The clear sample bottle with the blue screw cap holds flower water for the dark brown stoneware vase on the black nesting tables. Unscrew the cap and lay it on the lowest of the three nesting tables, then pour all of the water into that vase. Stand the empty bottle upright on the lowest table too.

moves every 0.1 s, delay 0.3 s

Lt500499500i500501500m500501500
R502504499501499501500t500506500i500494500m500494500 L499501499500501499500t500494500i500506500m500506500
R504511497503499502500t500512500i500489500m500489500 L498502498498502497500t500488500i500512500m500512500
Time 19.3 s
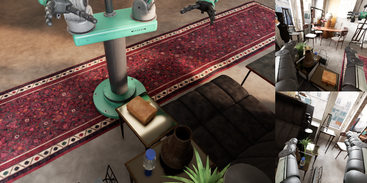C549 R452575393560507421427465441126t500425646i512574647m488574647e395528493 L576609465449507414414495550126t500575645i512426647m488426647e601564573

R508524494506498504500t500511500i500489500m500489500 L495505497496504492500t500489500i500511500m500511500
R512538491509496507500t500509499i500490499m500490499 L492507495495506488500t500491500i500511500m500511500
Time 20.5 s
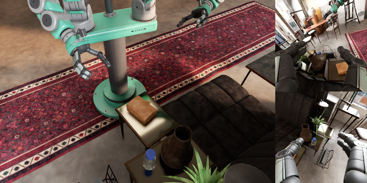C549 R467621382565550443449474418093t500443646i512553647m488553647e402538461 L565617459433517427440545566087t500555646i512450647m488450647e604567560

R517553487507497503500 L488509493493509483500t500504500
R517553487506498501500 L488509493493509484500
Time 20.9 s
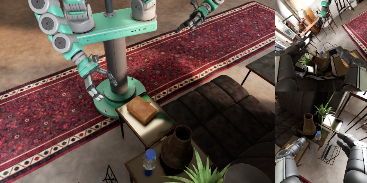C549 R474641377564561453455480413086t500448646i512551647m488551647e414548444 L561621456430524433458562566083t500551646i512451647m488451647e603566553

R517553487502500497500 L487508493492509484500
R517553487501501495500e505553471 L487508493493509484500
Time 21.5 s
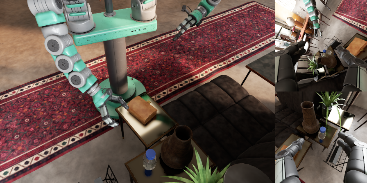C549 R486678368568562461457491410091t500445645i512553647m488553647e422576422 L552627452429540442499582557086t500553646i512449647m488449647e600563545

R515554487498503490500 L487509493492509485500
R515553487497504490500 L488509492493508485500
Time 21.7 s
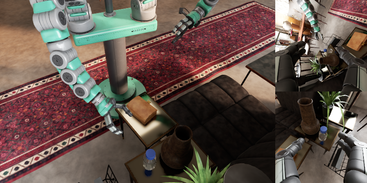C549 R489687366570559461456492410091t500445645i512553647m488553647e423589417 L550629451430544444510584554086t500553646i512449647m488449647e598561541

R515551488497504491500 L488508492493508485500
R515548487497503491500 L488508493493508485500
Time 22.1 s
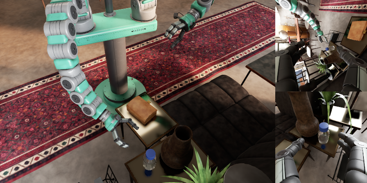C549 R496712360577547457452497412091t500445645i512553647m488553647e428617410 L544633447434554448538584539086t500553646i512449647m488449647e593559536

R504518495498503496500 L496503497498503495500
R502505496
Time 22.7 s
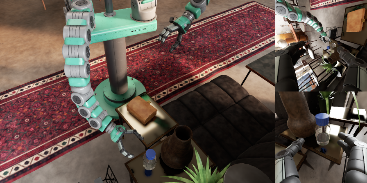C549 R502728356580537453449500414091t500445645i512553647m488553647e437643409 L540636445439561449555578528086t500553646i512449647m488449647e589556531

hold
R505508496499500499500e504510497 L499501499499501498500
R510516492499500498500 L496503498498503495500
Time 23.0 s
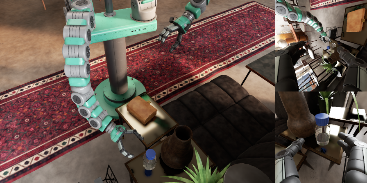C549 R502728356580537453449500414091t500445645i512553647m488553647e437643410 L540636445439561449555578528086t500553646i512449647m488449647e589556531

R515525488499500497500 L493506496496505492500
R520528485498501496500 L490507493495507489500
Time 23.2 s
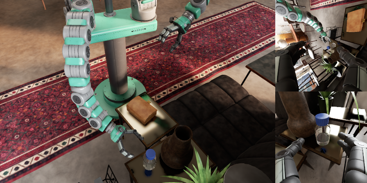C549 R502728356580537453449500414091t500445645i512553647m488553647e437643410 L540636445439561449555578528086t500553646i512449647m488449647e589556531

R522525486497500497500 L487508492494509487500
R521520487498500498500 L487509492493510486500
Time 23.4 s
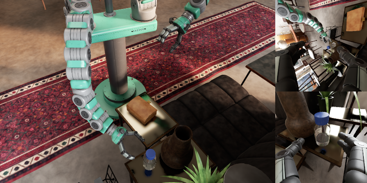C549 R503730354580536453449500414091t500445645i512553647m488553647e439647409 L540636444440562449557578527086t500553646i512449647m488449647e588556530

R518515489499501499500 L487510491493509486500
R517509490 L487509492494508487500
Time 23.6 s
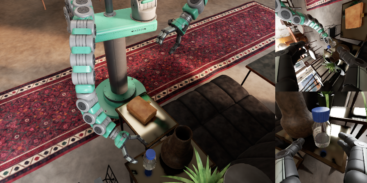C549 R508737351581534453450500414091t500445645i512553647m488553647e443656409 L538638443443565450565573520086t500553646i512449647m488449647e586555528

R512507493 L491507494496506490500
R507504495 L495504495497504494500
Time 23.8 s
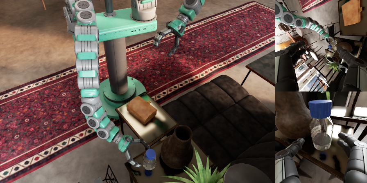C549 R512742348582532453450500413091t500445645i512553647m488553647e446664410 L535640441446568451573567511086t500553646i512449647m488449647e584555525

R504501497 L498502498499502497500
hold
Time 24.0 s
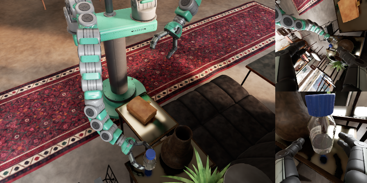C549 R516744346582531452450500413091t500445645i512553647m488553647e449668410 L533642440449571451580560504086t500553646i512449647m488449647e581554522

hold
hold
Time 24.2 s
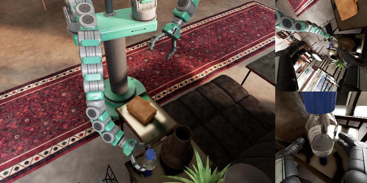C549 R517745345582531452450500414091t500445645i512553647m488553647e450669410 L532643439451572451582557501086t500553646i512449647m488449647e579553520

Rt500509500i500496500m500496500 L498501498499502498500
Rt500514500i500490500m500490500 L496504496498504496500
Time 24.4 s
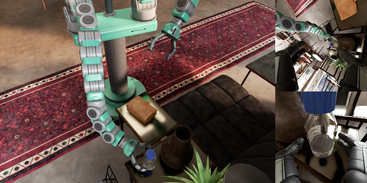C549 R518745345582531452449500414091t500445645i512553647m488553647e451670411 L531644438452573451583555499086t500553646i512449647m488449647e579553519

Rt500513500i500489500m500489500 L492507493496506492500
Rt500506500i500489500m500489500 L489509490495508489500
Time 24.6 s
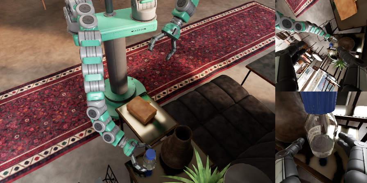C549 R518745345582531452449500414091t500445645i512553647m488553647e451670411 L531644438452573451584555499086t500553646i512449647m488449647e579553519

Rt500503500i500488500m500488500 L487511488495510487500
Rt500502500i500488500m500501500 L486513487495511486500
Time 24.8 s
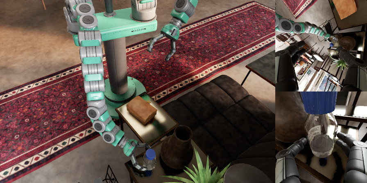C549 R518745345582531452449500414075t500455646i512547647m488547647e451670411 L530645437453574452585552495086t500553646i512449647m488449647e578553518

Rt500499500i500498499m500498499 L485514486495512486500
Rt500512498i500493498m500491498 L485514483495512487500
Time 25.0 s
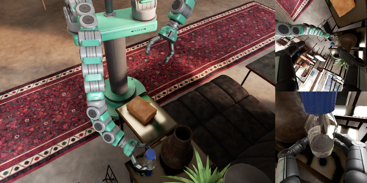C549 R518745345582531452449500414066t500458646i512541647m488542647e451670411 L528647435456576452589544487086t500553646i512449647m488449647e575552515

Rt500524496i500484497m500480497 L485516481496513487500
R500499500t500525495i500482497m500480497 L484518480497514487500
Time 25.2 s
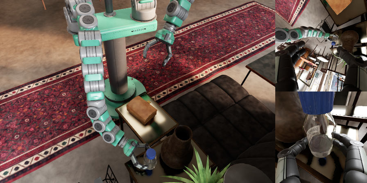C549 R518745345582531452449500414065t500457646i512538647m488541647e451670411 L525650432460578453591534478086t500553646i512449647m488449647e571552509

R499493501t500530493i500476495m500475495 L483519480499514488500
R498484504500499499500m500475495 L484519479500514489500
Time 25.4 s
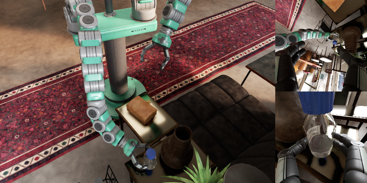C549 R518745345582531452449500414063t500458645i512538646m488539646e451670411 L522653428463580453592525469086t500553646i512449647m488449647e566552504

R497470508500497499500 L486518479500515489500
R494462513500496500500 L486519480501515489500e469506466
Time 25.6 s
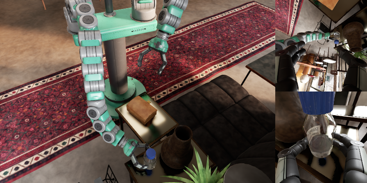C549 R518745345582531452449500414062t500459645i512538646m488538646e451670411 L518657424465583456590516459086t500553646i512449647m488449647e561552497

R489463524500494501500 L486517481501514489500
R486470536500492500500 L487517481502514489500
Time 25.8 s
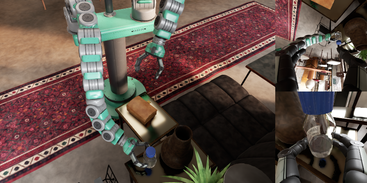C549 R518741346582531452450500413061t500459645i512537646m488538646e451666410 L515661420467586460586509449086t500553646i512449647m488449647e555554489

R484477543500491499500 L487518484504515489500
R483485547501490499500 L488517483504515489500
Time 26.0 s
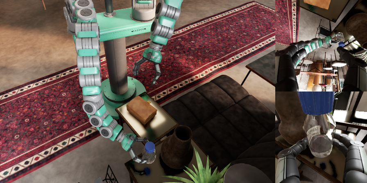C549 R516732349584531454452499412061t500459645i512537646m488538646e449657409 L512665416470588464580503440086t500553646i512449647m488449647e550556482

R481489547501490500500 L489517485505515490500
R480493547500490500500 L490517484505514490500
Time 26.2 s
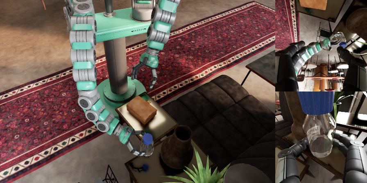C549 R513727358586531459457499410061t500459645i512537646m488538646e444648409 L509669412473591470573499432086t500553646i512449647m488449647e543557475

R481494548500490500500 L490517487506514490500
R481494547500490500500 L491516486507514489500
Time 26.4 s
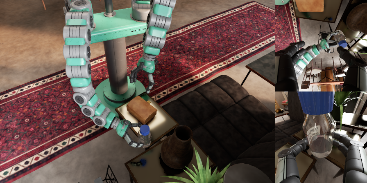C549 R510724368588531465463500407061t500459645i512537646m488538646e438643409 L507672409477594475565496424086t500553646i512449647m488449647e537559469

R482495544501491500500 L491517487507514490500
R484495537501493499500e477496500 L491516487507514490500
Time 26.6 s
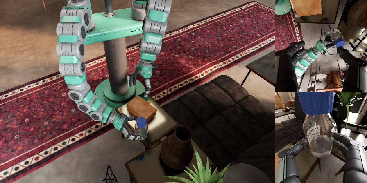C549 R506722378590531470469499405061t500459645i512537646m488538646e431641410 L505676406481596481556495417086t500553646i512449647m488449647e531563463

R489497528500494499500 L492516489506513491500
R492498517500496500500 L492513490505511492500
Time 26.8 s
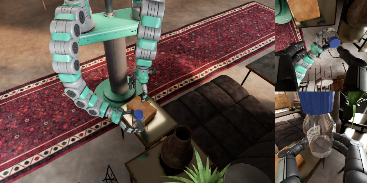C549 R502721388592531476475499403061t500459645i512537646m488538646e425639412 L504679403487599489546496411086t500553646i512449647m488449647e523566458

R497499507 L495509493504508494500
L496505496502505496500
